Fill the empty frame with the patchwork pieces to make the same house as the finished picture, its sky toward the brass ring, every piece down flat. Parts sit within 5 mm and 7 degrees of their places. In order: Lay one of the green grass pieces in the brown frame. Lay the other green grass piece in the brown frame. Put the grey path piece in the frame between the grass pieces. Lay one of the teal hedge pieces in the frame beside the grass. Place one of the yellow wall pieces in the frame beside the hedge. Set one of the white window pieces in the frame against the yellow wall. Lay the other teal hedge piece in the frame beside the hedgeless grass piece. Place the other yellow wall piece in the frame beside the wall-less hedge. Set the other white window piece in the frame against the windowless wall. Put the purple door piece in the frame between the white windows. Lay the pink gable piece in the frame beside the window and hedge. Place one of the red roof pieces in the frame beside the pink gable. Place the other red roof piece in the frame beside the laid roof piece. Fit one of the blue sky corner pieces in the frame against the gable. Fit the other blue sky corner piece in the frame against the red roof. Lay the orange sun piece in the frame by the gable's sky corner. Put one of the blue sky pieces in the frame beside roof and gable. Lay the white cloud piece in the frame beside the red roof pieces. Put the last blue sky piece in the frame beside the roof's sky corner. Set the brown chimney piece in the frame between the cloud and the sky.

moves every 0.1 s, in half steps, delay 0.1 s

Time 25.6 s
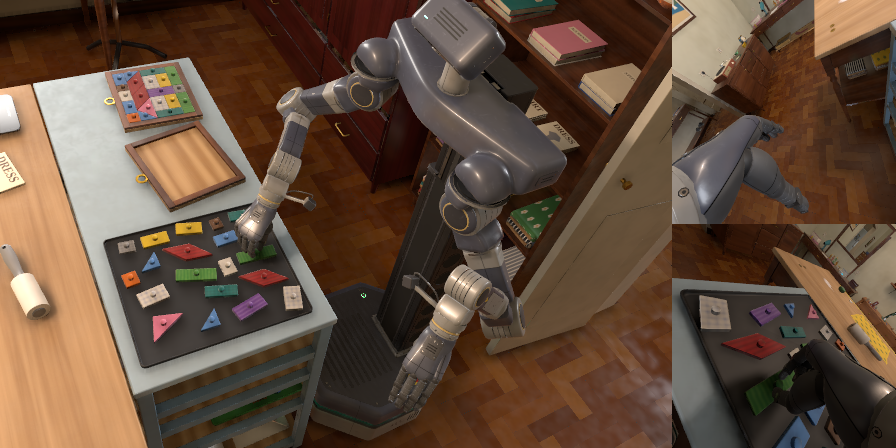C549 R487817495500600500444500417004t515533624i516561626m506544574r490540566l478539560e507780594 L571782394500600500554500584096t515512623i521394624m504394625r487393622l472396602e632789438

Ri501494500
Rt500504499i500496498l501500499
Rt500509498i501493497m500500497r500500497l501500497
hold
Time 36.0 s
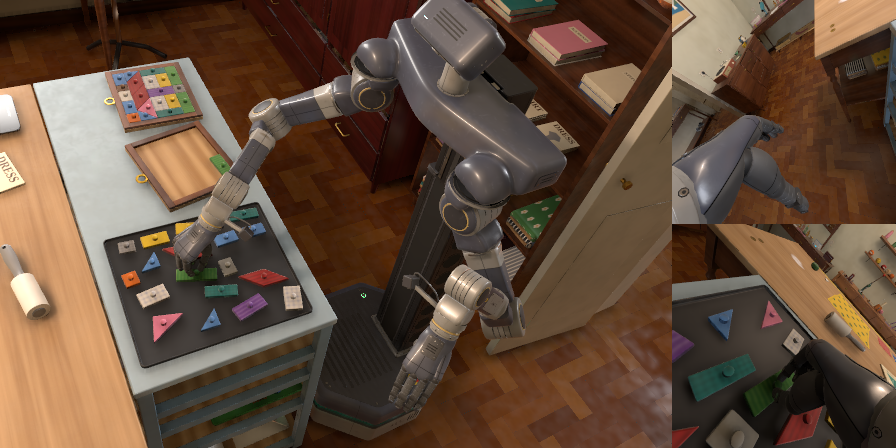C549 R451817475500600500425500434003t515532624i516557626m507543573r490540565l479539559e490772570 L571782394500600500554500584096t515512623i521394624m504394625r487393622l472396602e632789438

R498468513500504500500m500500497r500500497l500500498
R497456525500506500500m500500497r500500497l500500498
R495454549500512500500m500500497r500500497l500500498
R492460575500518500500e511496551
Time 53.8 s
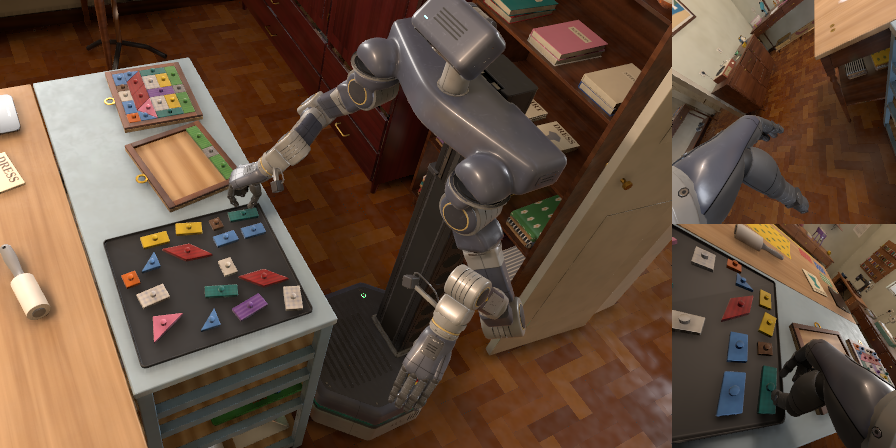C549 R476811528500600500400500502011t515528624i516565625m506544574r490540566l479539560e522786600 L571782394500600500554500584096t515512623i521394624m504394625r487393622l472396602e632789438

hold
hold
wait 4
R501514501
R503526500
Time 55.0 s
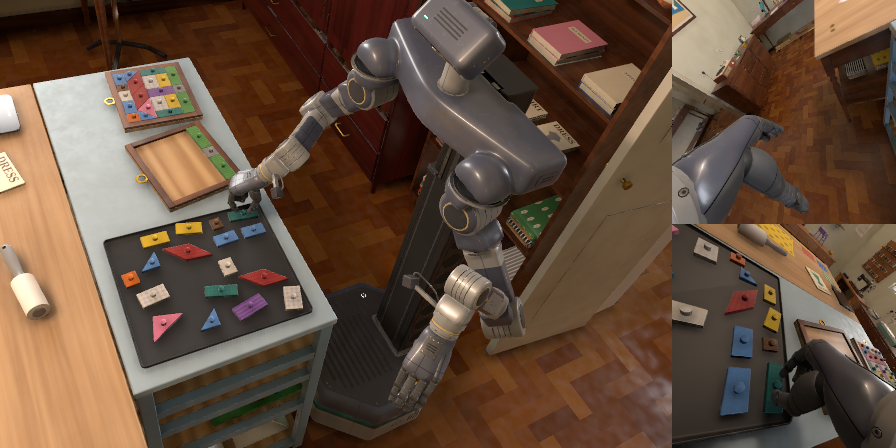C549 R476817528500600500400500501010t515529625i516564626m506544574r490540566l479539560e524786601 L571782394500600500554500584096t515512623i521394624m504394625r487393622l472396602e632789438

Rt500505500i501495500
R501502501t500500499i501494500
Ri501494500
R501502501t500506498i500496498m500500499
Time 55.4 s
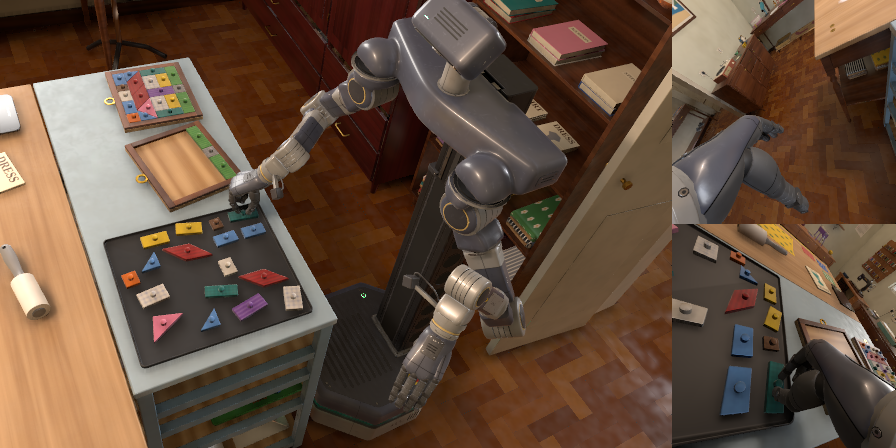C549 R476817528500600500400500501003t515533625i516559626m506544574r490540566l479539560e524786601 L571782394500600500554500584096t515512623i521394624m504394625r487393622l472396602e632789438

R501494501t501511498i501494497m500500497r500500497l500500497
R501484501
R496468507500498500500i501493498m500500497r500500497
R487458515500496500500t500505499i500494499m500500497r500500497l500500498
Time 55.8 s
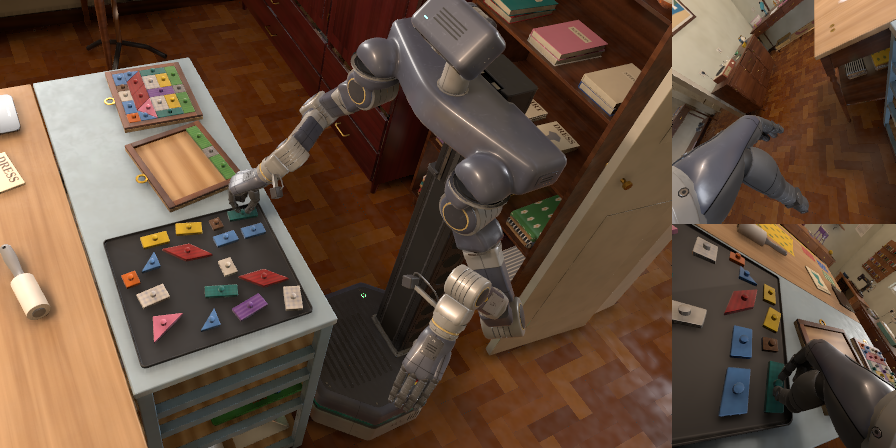C549 R476816528500600500400500501002t515535624i516559626m507544572r490540564l479540557e524786601 L571782394500600500554500584096t515512623i521394624m504394625r487393622l472396602e632789438

R469454531500490500500t500504499i500495499m500500497l500500498
R450458546500486500500m500500497r500501498l500501498
R433472563500482500500i501495498e508458554
R429488573500478500500e519454560
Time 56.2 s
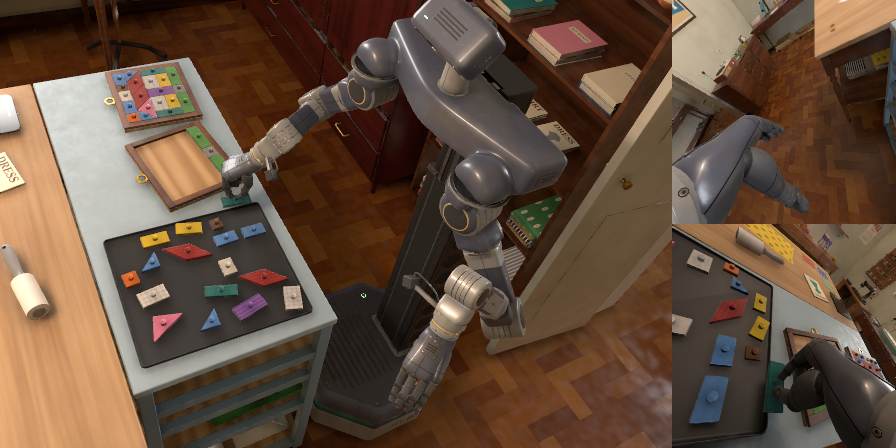C549 R469807534500600500400500495002t515534625i516559626m507544568r491540561l479540555e522782605 L571782394500600500554500584096t515512623i521394624m504394625r487393622l472396602e632789438

R436498572499478501500e525460551
R446504565499480501500
R458510552499484501500t501506498r499501500
R473514538499488501500i501494498
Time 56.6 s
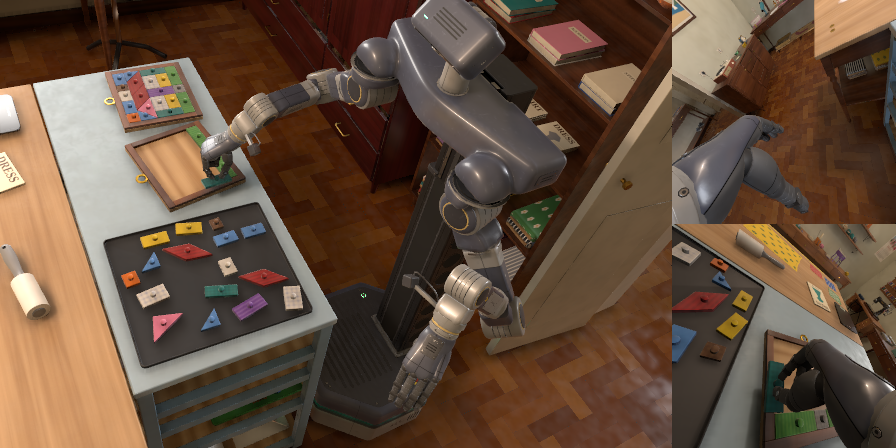C549 R455806549500600500402500479002t515534625i516559626m507544568r491541560l479541554e526773616 L571782394500600500554500584096t515512623i521394624m504394625r487393622l472396602e632789438

R487514521t501507498i501493498m500500499r500501499l500500499
R497512508501498501500t501506498
R501506501t500505499i500495499
Rl501500501
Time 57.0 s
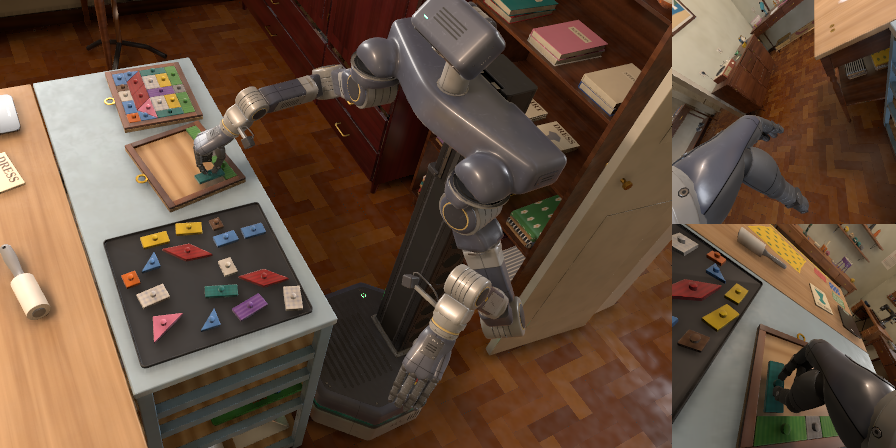C549 R450809554500600500404500473002t515534624i516559626m507544567r490542559l478541554e529772618 L571782394500600500554500584096t515512623i521394624m504394625r487393622l472396602e632789438

Rm500500501r500500501
Rt501505499
hold
hold
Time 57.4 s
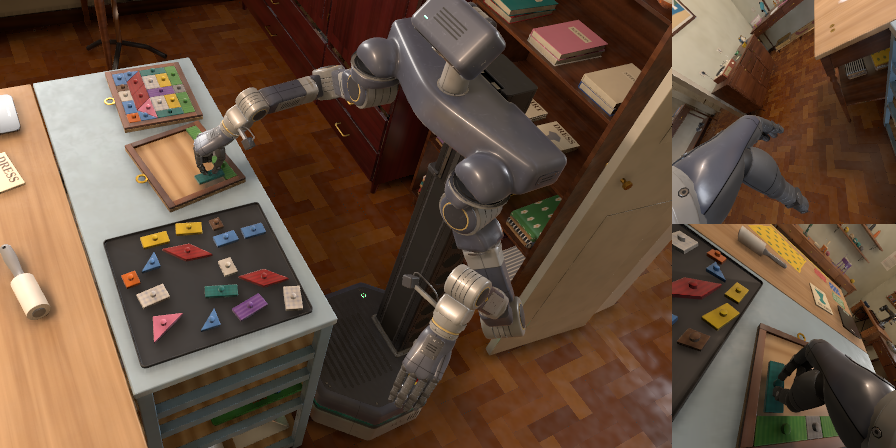C549 R450809554500600500404500473002t515534625i516559626m507544567r490542560l479541555e529772618 L571782394500600500554500584096t515512623i521394624m504394625r487393622l472396602e632789438

hold
hold
hold
R501508501500496500500
R501518501500494500500
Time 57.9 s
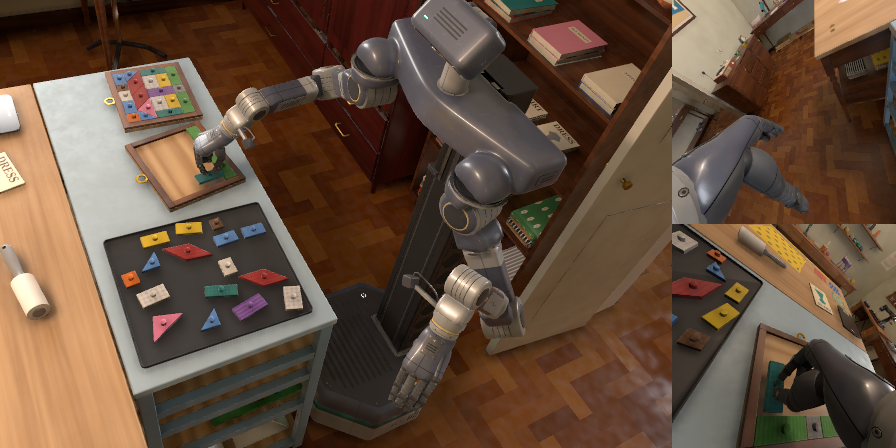C549 R451809554500600500404500473002t515534625i516559626m507544568r490542560l479541555e529772618 L571782394500600500554500584096t515512623i521394624m504394625r487393622l472396602e632789438

R503520500
R503516500500498500500
R503514500
R503512500
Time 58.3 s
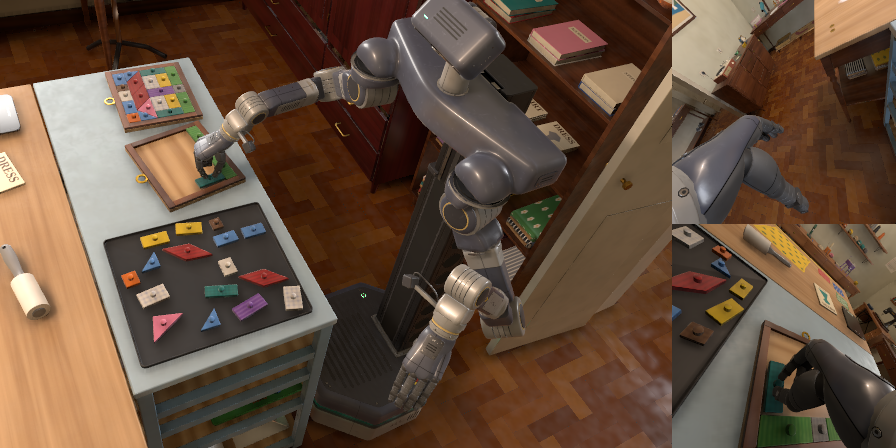C549 R451813554500600500405500470002t515534625i516559626m507544568r490542560l479541555e531773617 L571782394500600500554500584096t515512623i521394624m504394625r487393622l472396602e632789438

R506506500
R510502502
R508500500
R504500501
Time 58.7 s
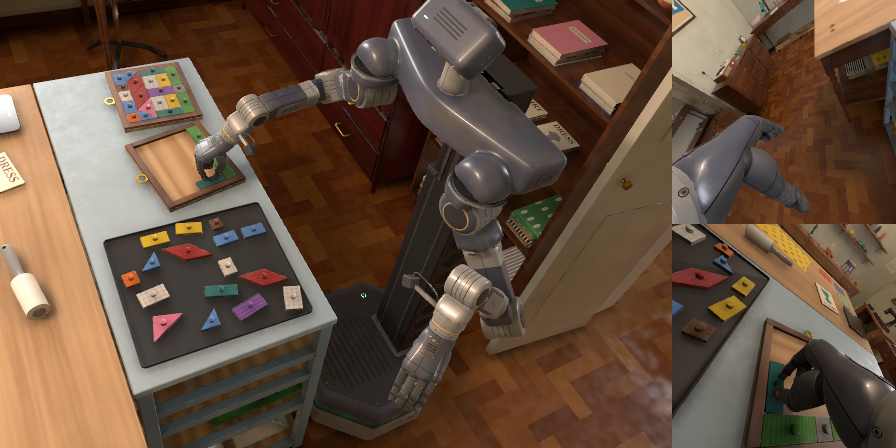C549 R451815554500600500405500470002t515534625i516559626m507544568r490542560l479541555e532774617 L571782394500600500554500584096t515512623i521394624m504394625r487393622l472396602e632789438

R503500500
hold
R503500500
Rt500504499i501493498
Rt500503499i501495498
Rt500501500i500498500
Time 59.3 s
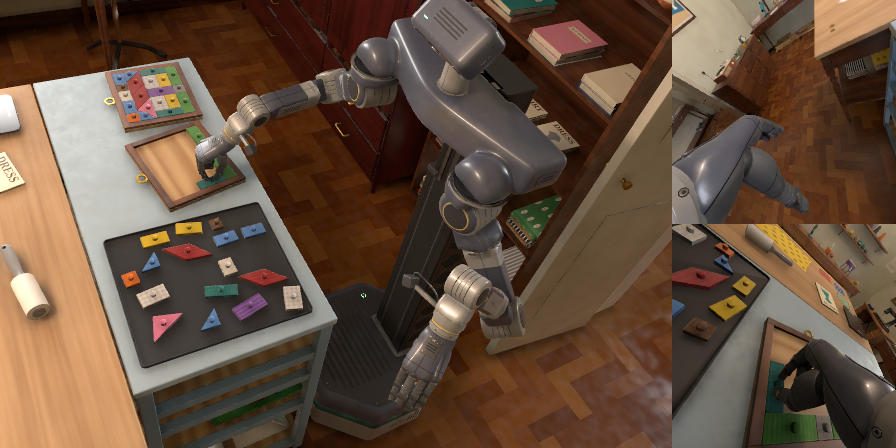C549 R452815554500600500405500470002t515535625i515560626m507544568r490542560l479541555e532775617 L571782394500600500554500584096t515512623i521394624m504394625r487393622l472396602e632789438

R503498500t500499500i500501500
Rt501498500i500502500
R501496501t501496500i500503500
R501490501t500495500i499504500
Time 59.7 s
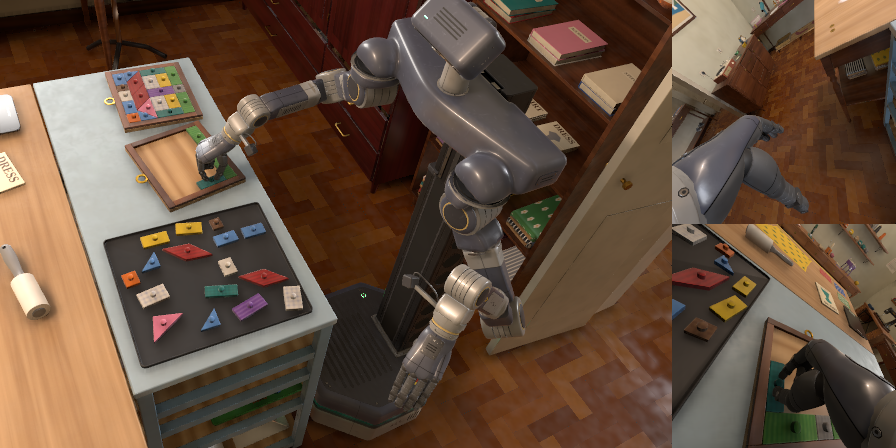C549 R452815554500600500405500470005t515533625i515562626m507544568r490542560l479541555e532775617 L571782394500600500554500584096t515512623i521394624m504394625r487393622l472396602e632789438

R500482497i499504499m500500502r500500502l500500502
R500474489500496500500i500502499m500499504e480484505
R497466477500492500500e467480504
R491464456500486500500m500499503r499500502l500500502e451480495
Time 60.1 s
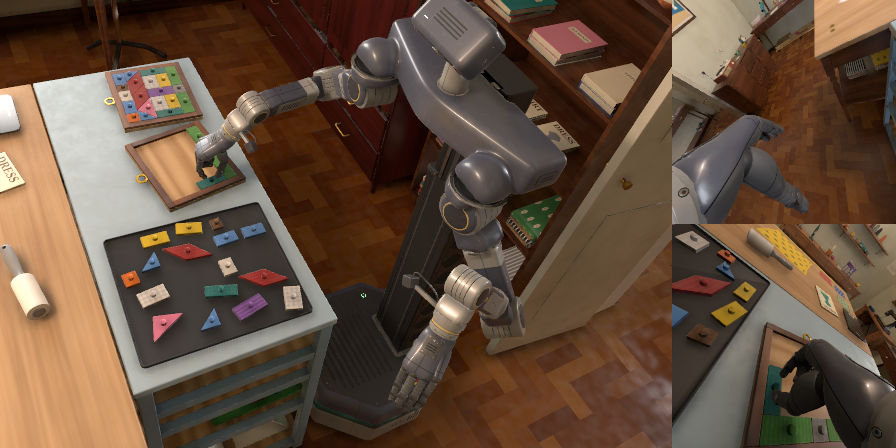C549 R452811552500600500405500468010t515529625i515565625m507544571r490542562l479541556e530773618 L571782394500600500554500584096t515512623i521394624m504394625r487393622l472396602e632789438

R486470435500480500500m499500502e437482484
R482482419500474500500m499500502r500500502e427484474
R480490411500470500500i500499500l500499501e425488464
R480496408499470501500r500499501e428486458
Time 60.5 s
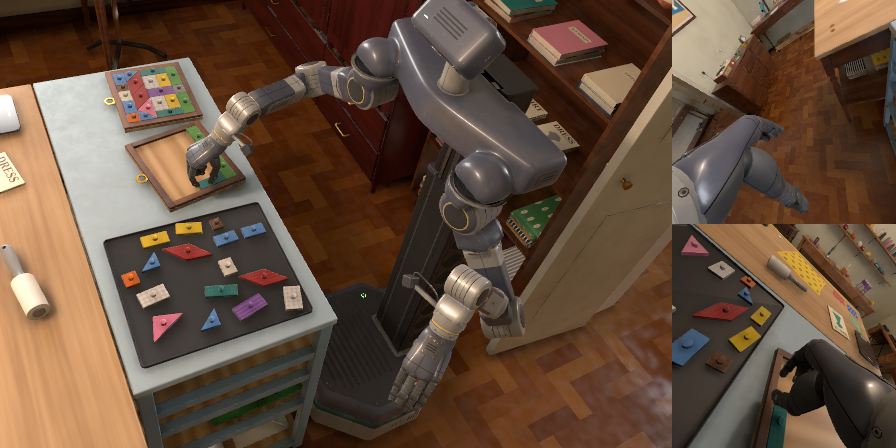C549 R448806537500600501412501453010t515529625i515566625m506543573r490542564l478540558e517769614 L571782394500600500554500584096t515512623i521394624m504394625r487393622l472396602e631789438

R481502409499472501500r500499501
R482508419499474501500l501499501
R487512429499476501500r500499501
R489518449500484500500
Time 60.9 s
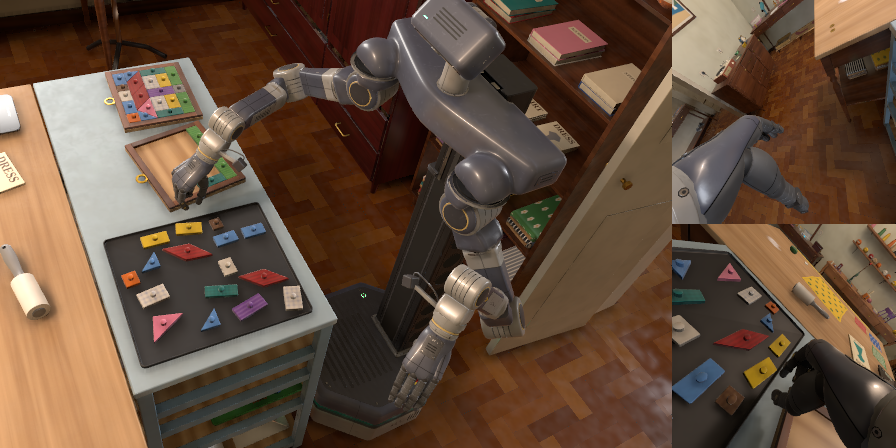C549 R443807518500600500424500435010t515529625i515565625m506543574r490541565l479539559e502766605 L571782394500600500554500584096t515512623i521394624m504394625r487393622l472396602e632789438

R493522467500490500500
R499520484499494501500
R501514496
R501506501
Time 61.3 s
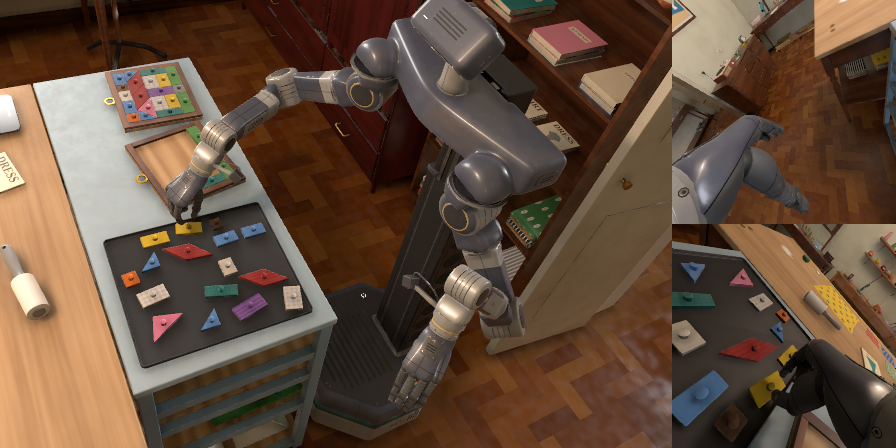C549 R442811512500600500429500430010t515529625i515565625m506543574r490540566l479539560e498767599 L571782394500600500554500584096t515512623i521394624m504394625r487393622l472396602e632789438

hold
hold
hold
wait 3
R503512500
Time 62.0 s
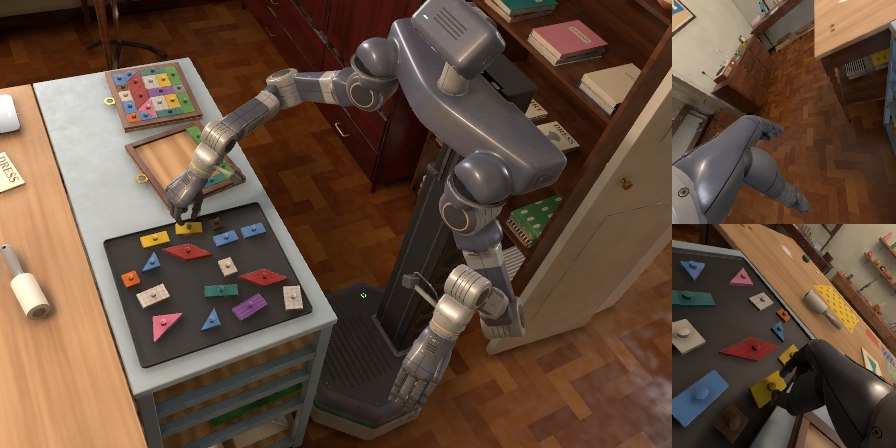C549 R442812512500600500429500430010t515529625i515565625m506543574r490540566l479539560e498767599 L571782394500600500554500584096t515512623i521394624m504394625r487393622l472396602e632789438

R501524499
R501524501e501504499
R501518501t500505500i500496500
R501510501t500506500i500495500
